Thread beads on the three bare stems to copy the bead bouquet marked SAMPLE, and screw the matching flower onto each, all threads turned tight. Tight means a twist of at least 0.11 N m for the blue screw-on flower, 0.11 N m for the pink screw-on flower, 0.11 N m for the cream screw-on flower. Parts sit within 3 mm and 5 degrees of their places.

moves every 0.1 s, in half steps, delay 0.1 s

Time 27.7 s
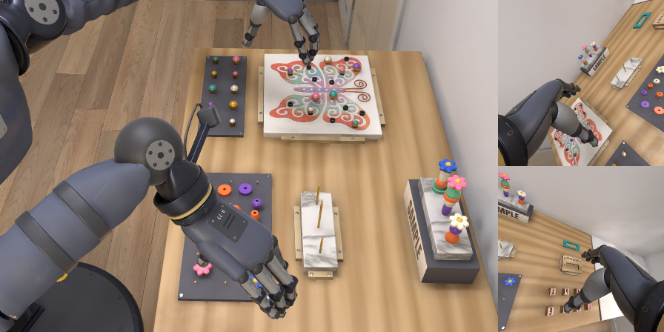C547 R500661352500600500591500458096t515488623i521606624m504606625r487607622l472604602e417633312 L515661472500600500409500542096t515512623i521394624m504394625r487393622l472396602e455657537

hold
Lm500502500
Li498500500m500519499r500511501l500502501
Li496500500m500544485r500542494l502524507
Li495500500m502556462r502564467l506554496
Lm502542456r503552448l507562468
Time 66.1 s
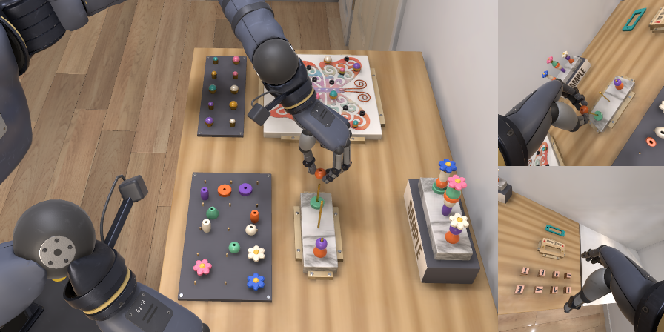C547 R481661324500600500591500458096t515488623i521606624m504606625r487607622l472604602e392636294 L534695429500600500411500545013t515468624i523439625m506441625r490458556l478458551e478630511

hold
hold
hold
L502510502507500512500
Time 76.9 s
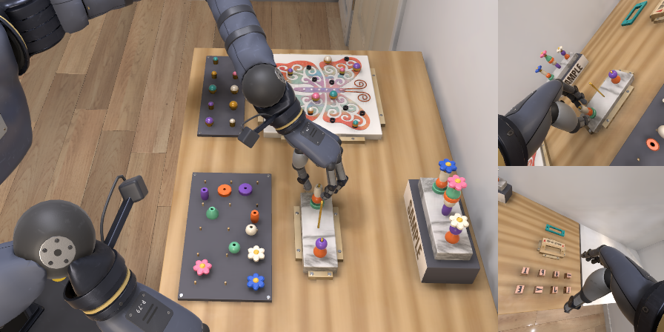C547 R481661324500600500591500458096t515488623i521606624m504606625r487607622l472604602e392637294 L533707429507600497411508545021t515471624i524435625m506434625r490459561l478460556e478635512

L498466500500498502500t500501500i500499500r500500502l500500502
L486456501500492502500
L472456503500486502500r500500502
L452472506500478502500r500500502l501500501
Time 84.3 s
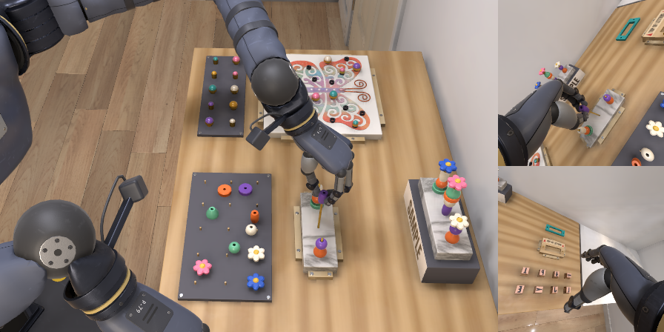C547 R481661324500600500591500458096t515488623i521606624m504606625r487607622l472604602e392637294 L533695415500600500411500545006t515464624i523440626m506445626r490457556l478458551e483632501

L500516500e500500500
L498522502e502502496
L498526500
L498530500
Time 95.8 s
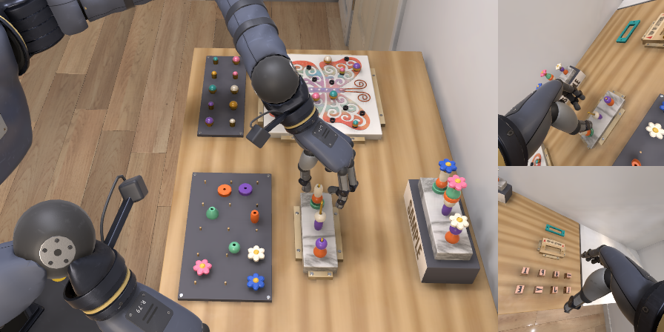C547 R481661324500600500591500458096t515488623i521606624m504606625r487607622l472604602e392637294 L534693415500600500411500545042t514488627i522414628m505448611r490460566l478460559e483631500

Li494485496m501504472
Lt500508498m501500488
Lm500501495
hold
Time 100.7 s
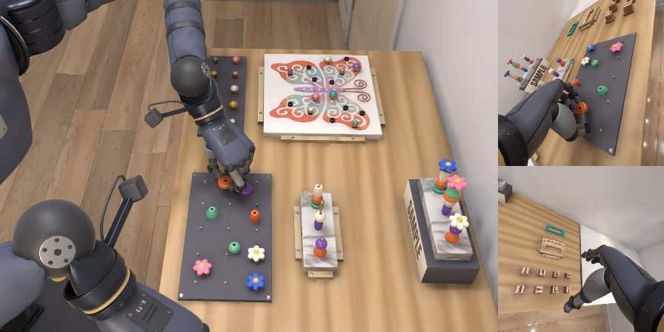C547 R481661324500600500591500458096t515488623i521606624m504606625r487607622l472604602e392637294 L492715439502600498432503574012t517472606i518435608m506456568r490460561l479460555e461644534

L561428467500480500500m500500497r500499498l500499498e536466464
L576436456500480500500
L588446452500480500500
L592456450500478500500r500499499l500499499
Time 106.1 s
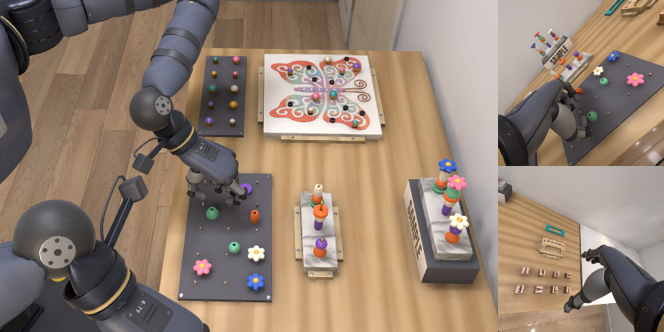C547 R481662324500600500591500458096t515488623i521606624m504606625r487607622l472604602e392636294 L486714425504600499403504525020t516477606i517429608m506457574r490460566l479461559e481641507

L492514502500498502500
L496508500
hold
L500500500
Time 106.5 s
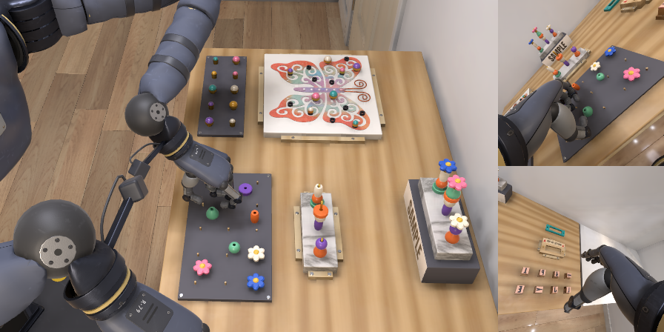C547 R481661324500600500591500458096t515488623i521606624m504606625r487607622l472604602e392636294 L485716426503600499403503524020t516477606i517429608m506457574r490460566l479461559e482643506

hold
hold
hold
L500512500
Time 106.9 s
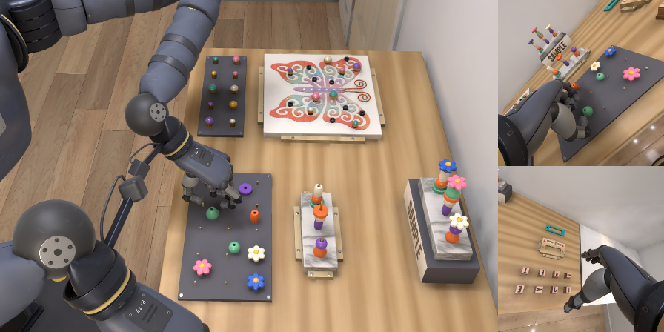C547 R481661324500600500591500458096t515488623i521606624m504606625r487607622l472604602e392636294 L485716426503600499403503524020t516477606i517429608m506457574r490460566l479461559e482643506

L500524500
L500528500
L502524500
L500518502
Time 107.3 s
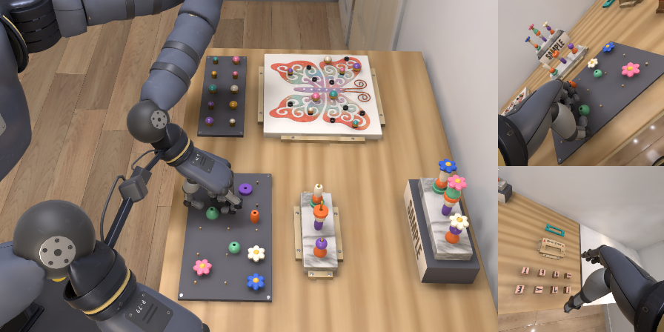C547 R481661324500600500591500458096t515488623i521606624m504606625r487607622l472604602e392636294 L485721426503600499403503524020t516477606i517429608m506457574r490460566l479461559e482645505

L500510500t501496500i501504500
L500508500t501495500i501505500
L500506500
Li500505500
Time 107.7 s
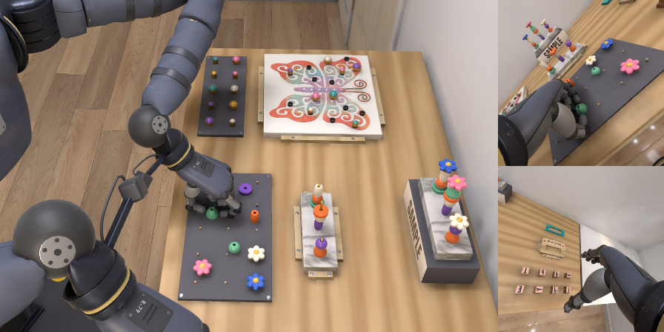C547 R481661324500600500591500458096t515488623i521606624m504606625r487607622l472604602e392636294 L485723426503600499403503524014t517474606i518433608m506457574r490460566l479461559e482647504

Li500505500
Lt500498500i500505500
Lt500501500i500501500
Lt500499499i500502499m500500499r500500499
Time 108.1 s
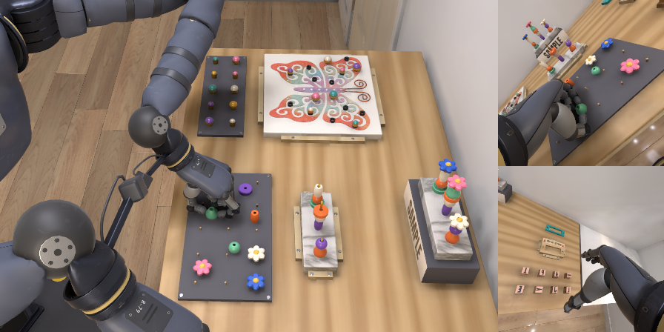C547 R481661324500600500591500458096t515488623i521606624m504606625r487607622l472604602e392636294 L485723426503600499403503524011t517472606i518437608m506457574r490460566l479461559e482647504

Lt500498499i500503498m500500497r500500497l500500497
Lt500497499l501500497
Lt501496499i501504498m500500497r500500497
Li501504499m500500497r500500497l501499498
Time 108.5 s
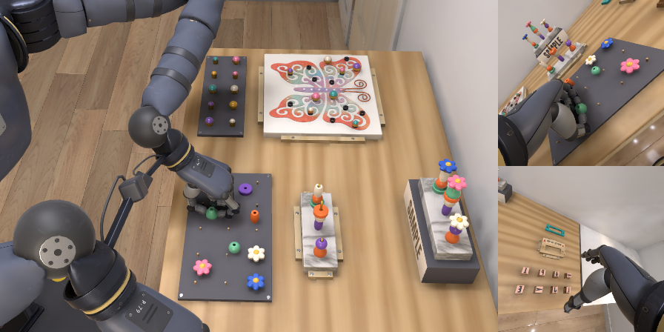C547 R481661324500600500591500458096t515488623i521606624m504606625r487607622l472604602e392636294 L485723426503600499403503524010t517471606i518437607m506457571r490460563l479461557e482647504

L500492500t500497499m500500497l500500498
L500482500m500500497r500500497l500500498
L502466500500502500500m500500497r500499498l500500498
Re500502500 L508452498500504500500e496466510
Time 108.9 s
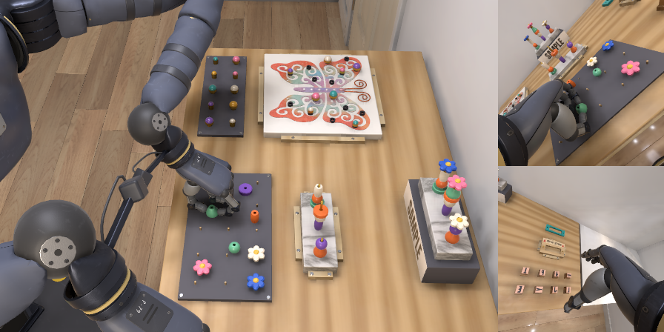C547 R481661324500600500591500458096t515488623i521606624m504606625r487607622l472604602e392636294 L485721426502600499403503524009t518471606i518437608m506457568r491460560l479460554e482646505

L526436495500506500500m500499498r499499499l500499498
L548430490500508500500
L571432487500510500500m500499498r499499499l500499499
L587440482500512500500
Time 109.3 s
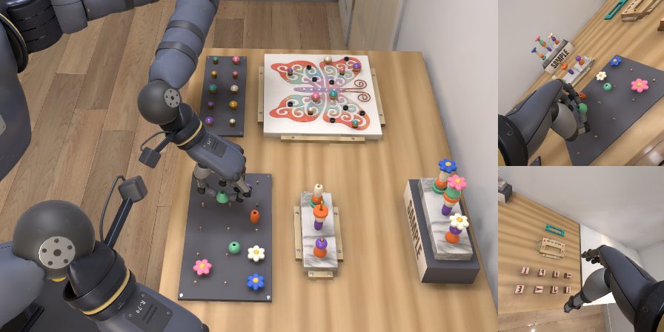C547 R481661324500600500591500458096t515488623i521606624m504606625r487607622l472604602e392636294 L492708424503600499404503529009t518471607i518437608m506456565r490459558l479459552e480638509

L599450481500512500500e496470502
L603460479500512500500e502472492
L605466479500512498500
L603474479500512498500
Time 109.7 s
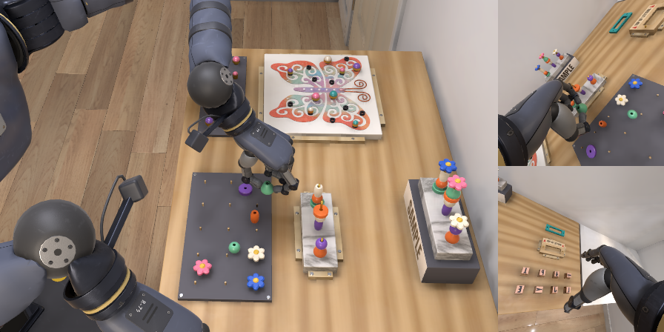C547 R481662324500600500591500458096t515488623i521606624m504606625r487607622l472604602e392636294 L513698420502600499407502537010t518471607i518437608m506455564r490458558l478459552e479632509

L589482482500510498500
L571490487500508500500
L550496490500506500500
L530498493e505498488
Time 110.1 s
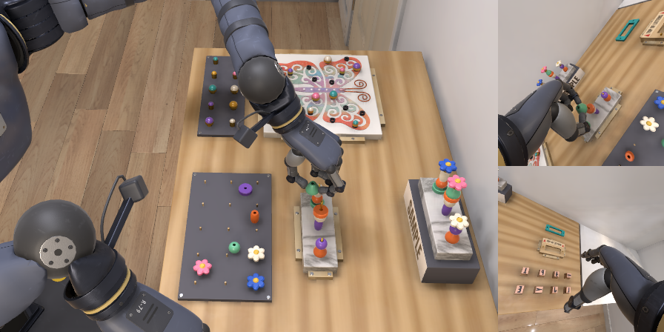C547 R481661324500600500591500458096t515488623i521606624m504606625r487607622l472604602e392636294 L531694416502600499410502544010t518471607i518437608m506455564r490458558l478459552e482631503

L516500497498502498500e502498496
Le500494498
L502502500
hold
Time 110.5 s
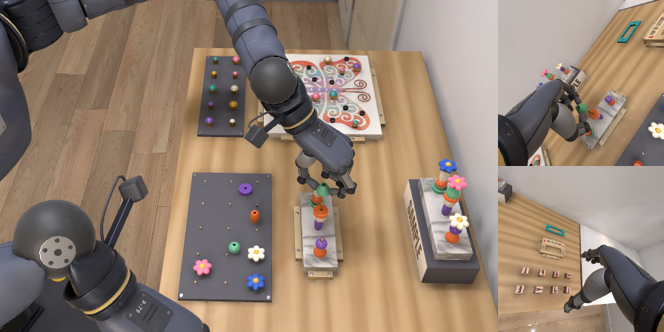C547 R481662324500600500591500458096t515488623i521606624m504606625r487607622l472604602e392636294 L534694415503600498411503545010t518471607i518437608m506455564r490458558l478459552e483631502

L500500500
hold
hold
L500514502
L500528502
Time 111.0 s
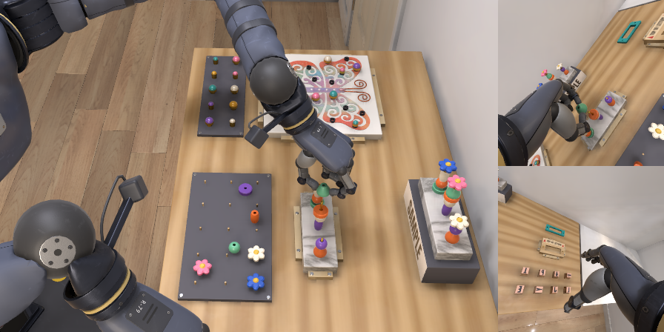C547 R481661324500600500591500458096t515488623i521606624m504606625r487607622l472604602e392636294 L534694415503600498411503545010t518471607i518437608m506455564r490458558l478459552e483630502

L500530502
L500520500
L498512500
L498510500
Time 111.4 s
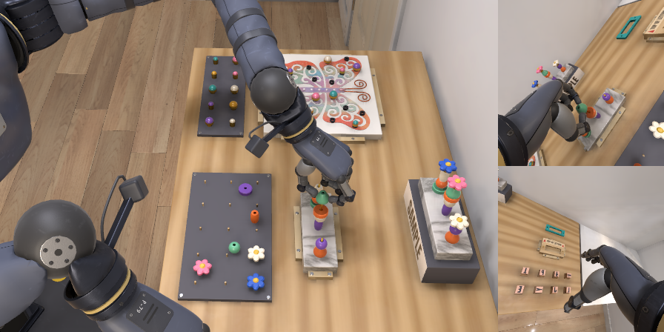C547 R481661324500600500591500458096t515488623i521606624m504606625r487607622l472604602e392636294 L534700415503600498411503545010t518471607i518437608m506455564r490458558l478459552e483633501

L500514500
L500516500
L500522500
L500524498t500499499r500499499
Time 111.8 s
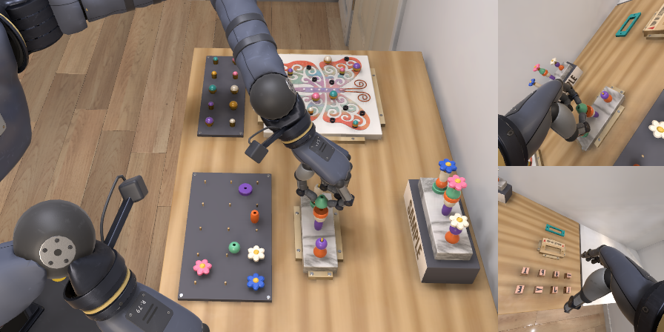C547 R481661324500600500591500458096t515488623i521606624m504606625r487607622l472604602e392636294 L534703415503600498411503545010t518471607i518437608m506455564r490458558l478459552e483634501

L500518500i500501500r500499500
L500510500t500501500i500499500r500501500
Lt500503500i500498500r500501500
Lt500504500i500497499
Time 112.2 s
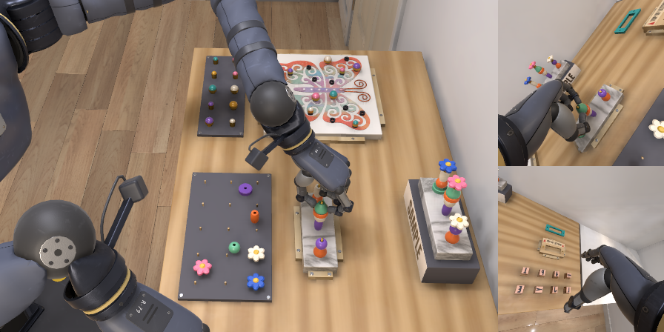C547 R481661324500600500591500458096t515488623i521606624m504606625r487607622l472604602e392636294 L534706415503600498411503545010t518471606i518436608m506455564r490459558l478459552e484636500

Lt499505500i499495499
Lt499503500m500501505r500500502l500501503
Li499497500m500501507l500501504
Lm500501507r500501506l500501503
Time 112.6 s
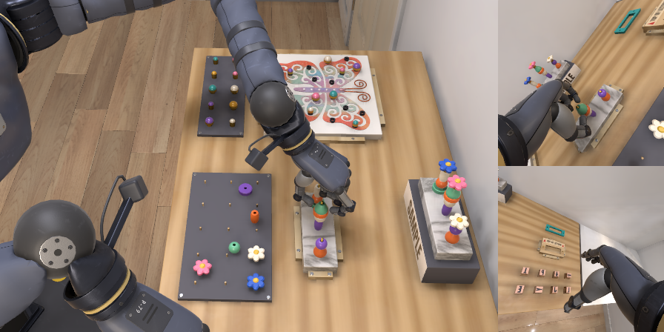C547 R481661324500600500591500458096t515488623i521606624m504606625r487607622l472604602e392636294 L534706415503600498411503545017t517476606i517431607m506456566r490459559l478460554e484636500

L500498500m500500505
L500490500m500500503r500501504l500500502
L500476500m500500502r500500502
L498458500r500500502
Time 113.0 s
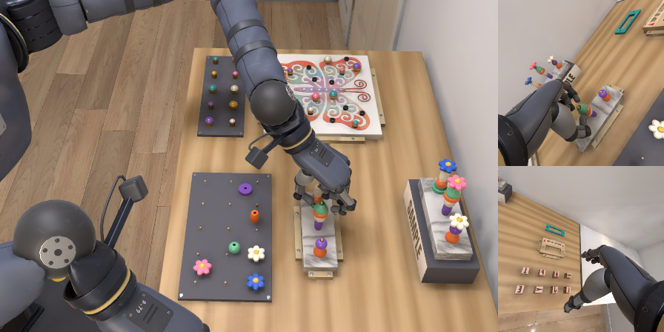C547 R481661324500600500591500458096t515488623i521606624m504606625r487607622l472604602e392636294 L534705415503600498411503545018t517476606i517430608m506457573r490460564l478460557e484636500

L498446500m500500501l501500502
L500450500e496476502
L500462500e496478502
L500480500l500501501
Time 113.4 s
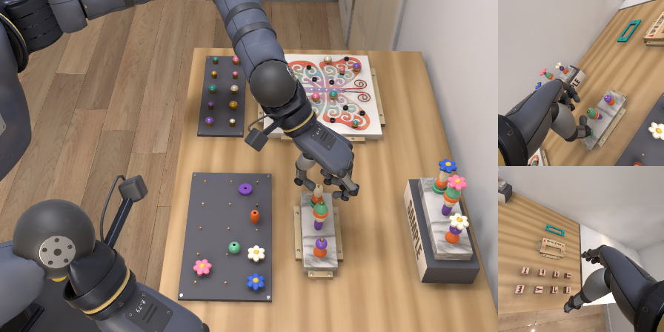C547 R481661324500600500591500458096t515488623i521606624m504606625r487607622l472604602e392636294 L534695415503600498411503545018t517476606i517430608m506457574r490460566l479460559e483632502

hold
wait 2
Ll501500500
Lt501502504i500496506m500500504
Lt501511513i501485515m499495522
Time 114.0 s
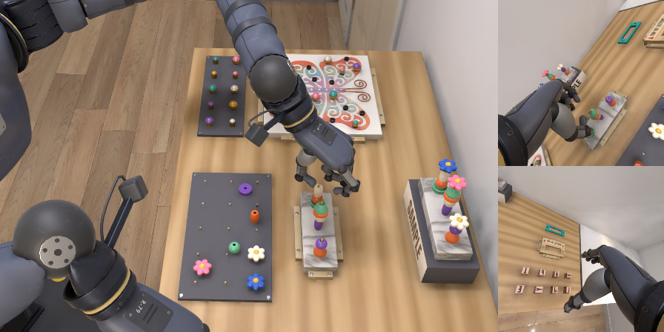C547 R481661324500600500591500458096t515488623i521606624m504606625r487607622l472604602e392636294 L534693415503600498411503545018t517476607i517430608m506457574r490460566l479461559e482630502

Lt501524517i504473516m499473543
Lt499529513i506471510m500448545
Lt500525504i505483503m501444528
Lt498514499i503494500m501465508
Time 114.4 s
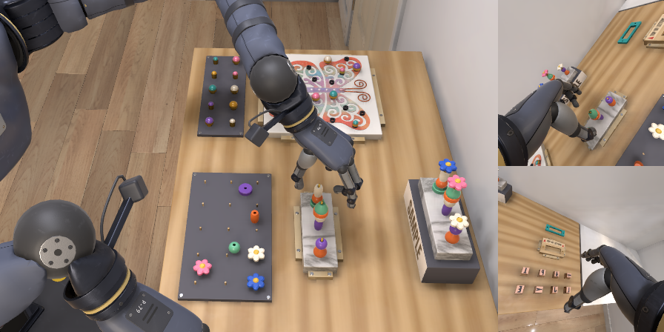C547 R481661324500600500591500458096t515488623i521606624m504606625r487607622l472604602e392636294 L534693415503600498411503545078t517503625i521399625m505422623r490460566l479461559e482630502

Lt498506498i502498499m501482500
hold
Lt499501500
hold
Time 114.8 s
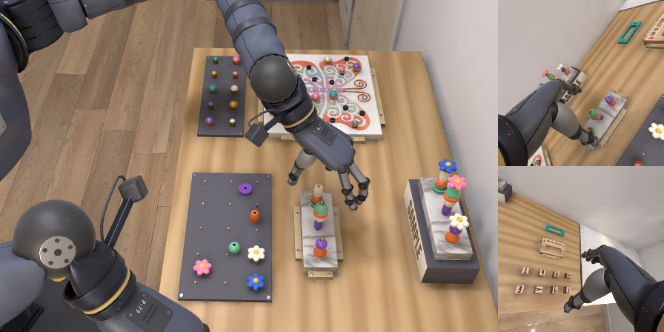C547 R481661324500600500591500458096t515488623i521606624m504606625r487607622l472604602e392636294 L534693415503600498411503545096t515512623i523398626m506394625r490460566l479461559e482630502

hold
L490500496500494500500t500487502i500505500m500508500
L480500491500488502500t500488502i500509500m500512500
L467498484500480502500t500487501m500512500
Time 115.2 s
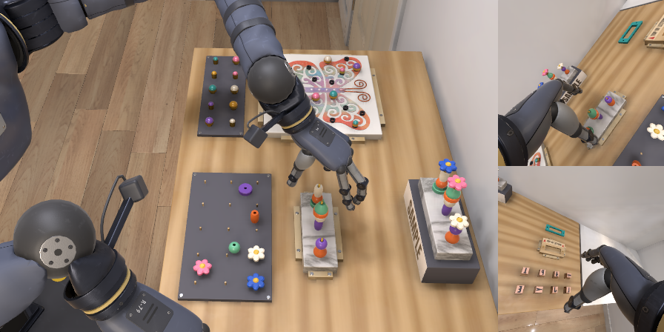C547 R481661324500600500591500458096t515488623i521606624m504606625r487607622l472604602e392636294 L533693415503600498409503542091t515506624i523403627m506398625r490460566l479461559e483630502

L459500478500474500500t500490500m500512500
L451504474500470500500t500491499i500505498m500512500
L447508473500466502500t500490499i500509499m500512500
L447512473500466502500t500489500i500511500m500512500e514492447
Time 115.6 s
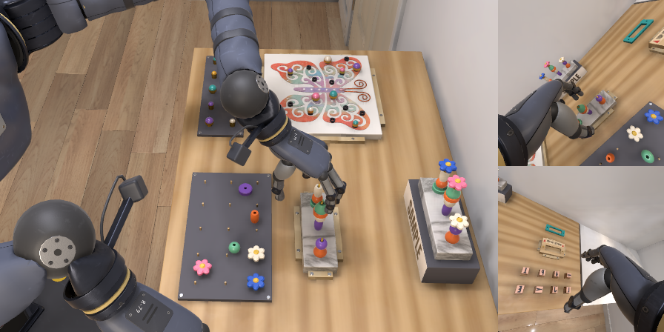C547 R481661324500600500591500458096t515488623i521606624m504606625r487607622l472604602e392636294 L524694410502600498403502524065t515493624i523411625m506414625r490460566l479461559e484630497

L447518473502466502500t500490500i500512500m500506500
L449524474502464500500t500496500i500502500m500501500
L451532476500464500500t500501500i500502500m500503500
L457542478500466502500t500501500i500501500m500501500
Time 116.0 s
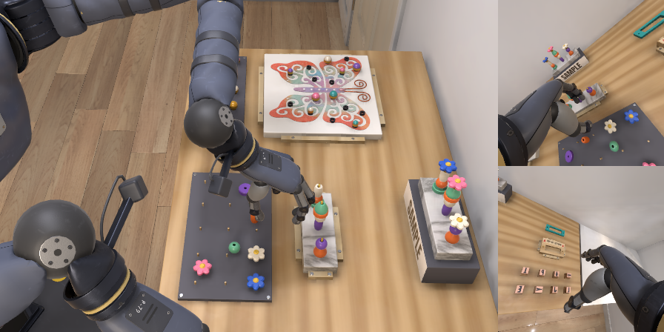C547 R481661324500600500591500458096t515488623i521606624m504606625r487607622l472604602e392636294 L512698405502600499400502498047t515483624i523421625m506421625r490460566l479461559e487629485

L465546482500466502500t500496500i500505500m500504500r500500499l500500499
L475544487500470502500t500499500i501500500m500501500r500499500l500500501
L486538493500478502500t500495500i500502500m500503500r500500499l500500499e502516462
L492526498500484502500t500501500i501500500m500501500r500500501l500500501e501508474
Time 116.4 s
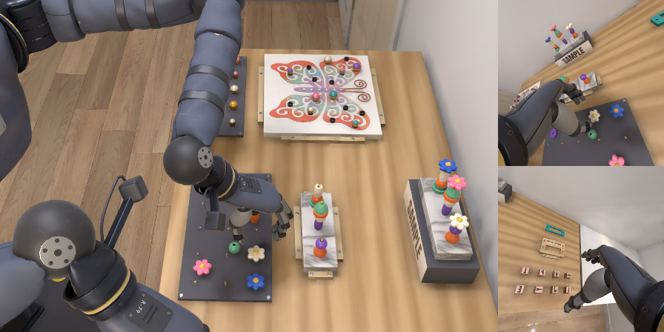C547 R481661324500600500591500458096t515488623i521606624m504606625r487607622l472604602e392636294 L506707401501600499403501475043t515482624i524423625m506424625r490460566l479461559e489635473

L496516498500490500500t500496500i500503500m500502500r500500499l500500499e501512486
L498510500t499500500i500501500m500499500r500500501l500500501e500508490
L500506500500498500500m500499500e500502494
Lt500501500m500499500e500500496
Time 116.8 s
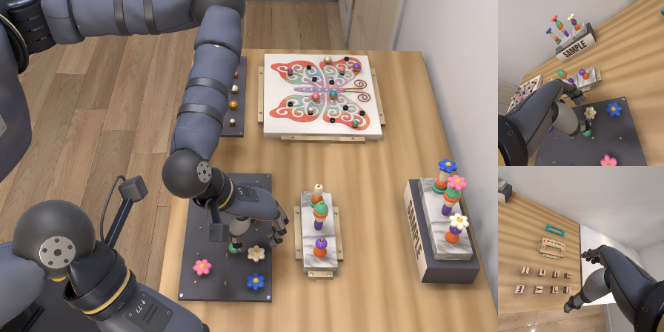C547 R481662324500600500591500458096t515488623i521606624m504606625r487607622l472604602e392636294 L505711401501600500405501469040t515480624i524425625m506425625r490460566l478461559e489637469

L500498500500500502500
hold
hold
hold
L498510500
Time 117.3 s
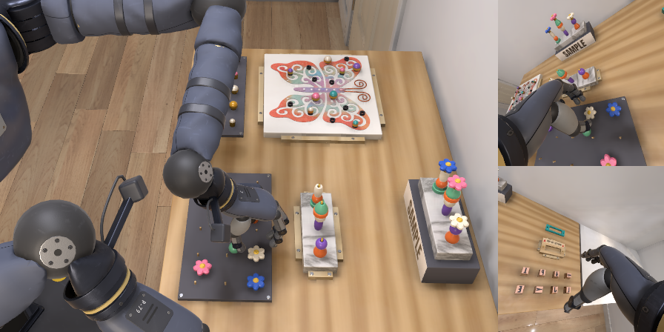C547 R481661324500600500591500458096t515488623i521606624m504606625r487607622l472604602e392636294 L505711401500600500405500469041t515481624i524425625m506425625r490460566l478461560e489637469

L498522500
L498528500
L500524500
L500518500
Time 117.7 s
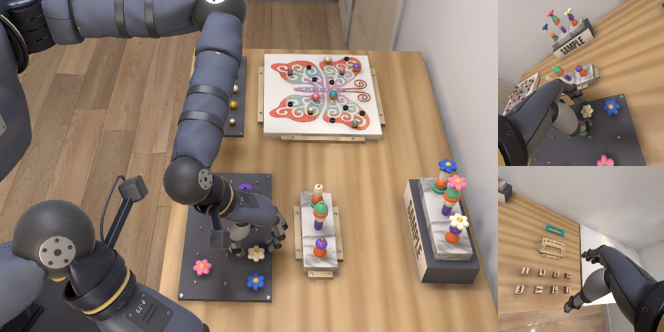C547 R481661324500600500591500458096t515488623i521606624m504606625r487607622l472604602e392636294 L505715401500600500405500469041t515481624i524425625m506425625r490460566l478461560e489639469

L500512500t500496500i500504500m500504500
L500508500t500495500i500505500m500505500
Lt500495500i500505500m500505500
Lt500496500i500505500m500505500
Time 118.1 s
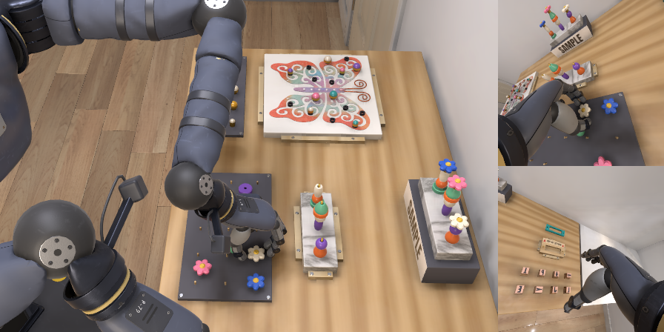C547 R481661324500600500591500458096t515488623i521606624m504606625r487607622l472604602e392636294 L505718401500600500405500469034t515477624i524429625m506429625r490460566l478461560e489641468

Lt500496500i500505500m500505500
Lt500496500i500505500m500505500
Lt500498500i500503500m500505500
Lt500501500i499500500m500503500
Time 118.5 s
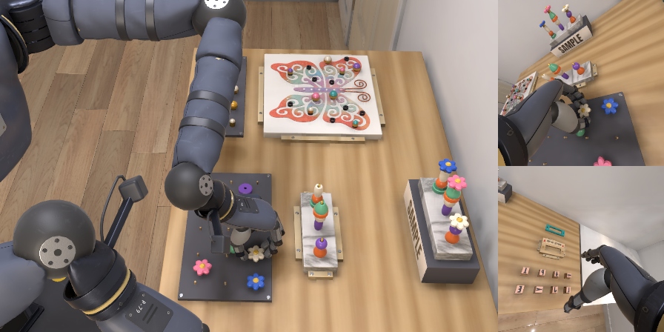C547 R481661324500600500591500458096t515488623i521606624m504606625r487607622l472604602e392636294 L505718401500600500405500469026t515475625i524433626m506434626r490460566l478461560e489641468

L498492500t500494498i499503499m500502499r500500499l501500499
L498484500t501487497i499506498m500504498r500500497l501500497
L502470500500494500500t501485496i500507498m500505497
L506458502500486500500t501487497r500500497l501500497
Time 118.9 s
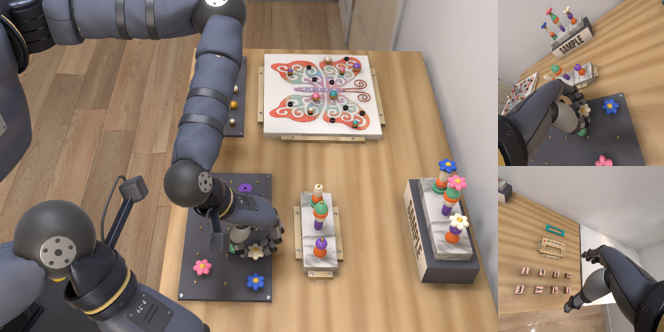C547 R481661324500600500591500458096t515488623i521606624m504606625r487607622l472604602e392636294 L505715401500600500405500468024t515473624i524434625m506435625r490460565l479461558e489640469

L518448501502478500500r500500497l501500497
L534444500502472500500i499507498m500506498r500500497e497470486
L552446500500468500500t501487497r500500497l500500498
L566452499500464500500r500500497l500500498
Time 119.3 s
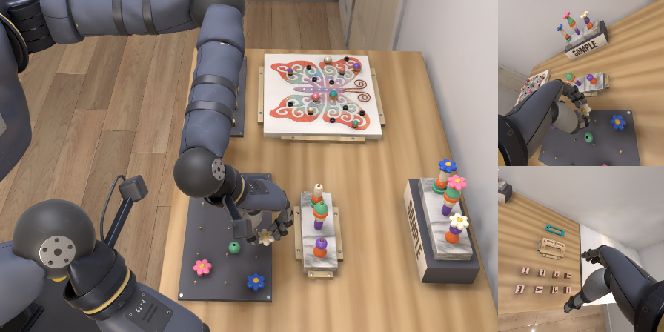C547 R481661324500600500591500458096t515488623i521606624m504606625r487607622l472604602e392636294 L510704401500600500412500452024t515473624i524434625m507435625r490460561l479461555e489635467

L574464500500462500500t501486496l500500498
L576472500500464500500m499506498r500499497l500499498
L568482501500470500500
L554488501500476498500
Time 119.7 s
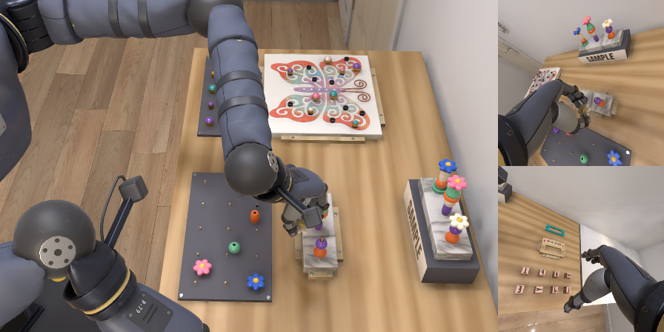C547 R481661324500600500591500458096t515488623i521606624m504606625r487607622l472604602e392636294 L526697401499600500428499431023t515473624i524434625m506435625r490460558l479460552e488634461

L538494500500484498500
L524496501500490498500i498508498r499499499l500499499
L512500499500494498500
L506500500
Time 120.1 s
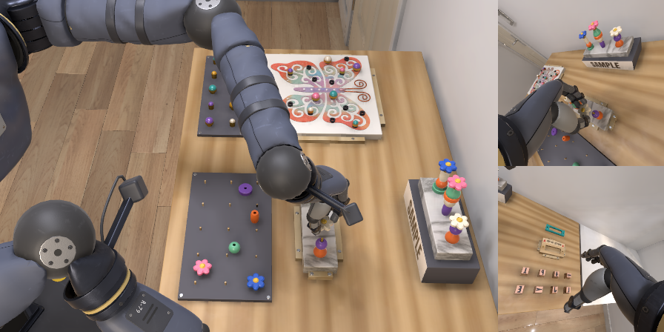C547 R481661324500600500591500458096t515488623i521606624m504606625r487607622l472604602e392636294 L533696401500600500436500423023t515473624i524434625m506435625r490459557l478459552e487635456

Lr500498499l500499499
hold
hold
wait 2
L498512500
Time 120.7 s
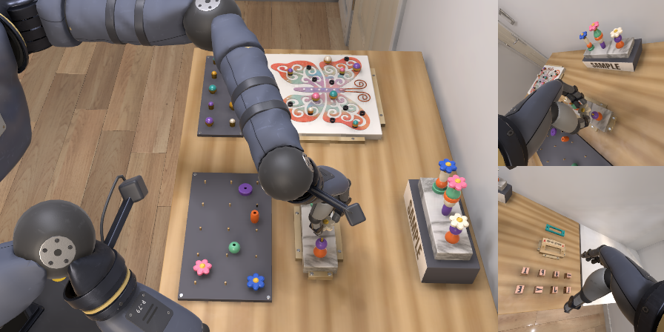C547 R481661324500600500591500458096t515488623i521606624m504606625r487607622l472604602e392636294 L533696401500600500436500423023t515473624i524434625m506435625r490457556l478458550e487635455

L498522500e500502496
L498528502e502508494
L498526500
L498524500
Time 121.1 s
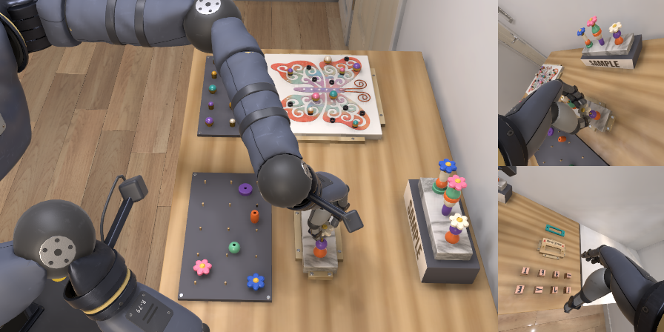C547 R481661324500600500591500458096t515488623i521606624m504606625r487607622l472604602e392636294 L533700401500600500436500423023t515473624i524434625m506435625r490457556l478458550e487636455

L500518500
L500512500
L500510500
L500506500
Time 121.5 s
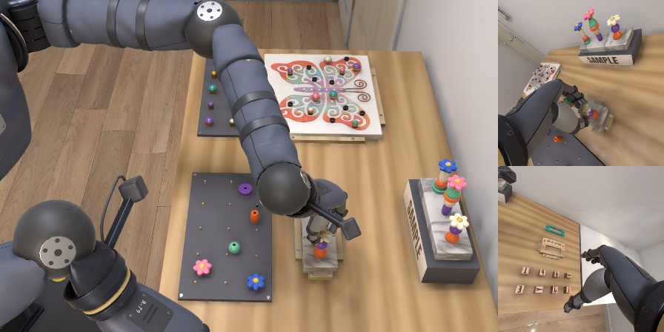C547 R481662324500600500591500458096t515488623i521606624m504606625r487607622l472604602e392636294 L533704401500600500436500423023t515473624i524434625m506435625r490457556l478458550e487639455

L500504500
hold
hold
L500500500500528500500
L500500500500560500500
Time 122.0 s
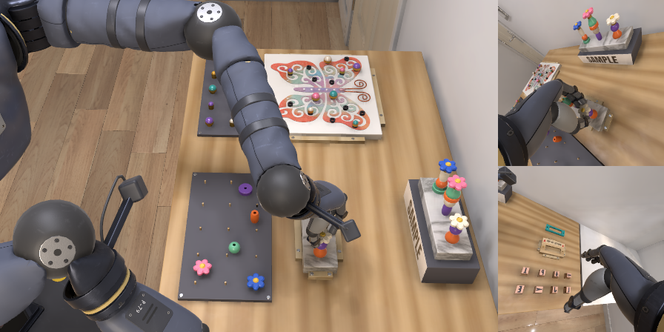C547 R481661324500600500591500458096t515488623i521606624m504606625r487607622l472604602e392636294 L533705401500600500436500423023t515473624i524434625m506435625r490457556l478458550e487639454

L500500502500588500500e508480580
L500500502500604502500
L500500500500612502500e499484598
L500500500498612500500
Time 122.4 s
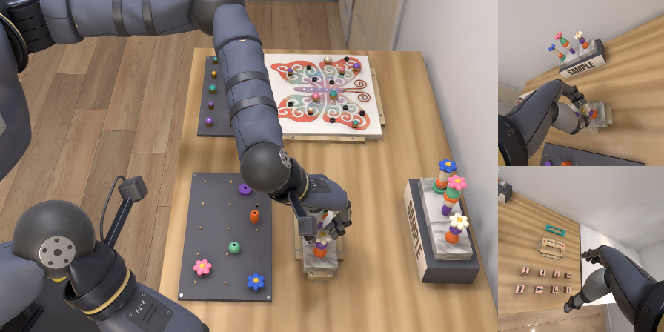C547 R481661324500600500591500458096t515488623i521606624m504606625r487607622l472604602e392636294 L533705401500600500404500471023t515473624i524434625m506435625r490457556l478458550e489636470

L498500500498606500500t500486497
L498500500498598500500e489494565
L498502500500588500500
L498502500500576500500
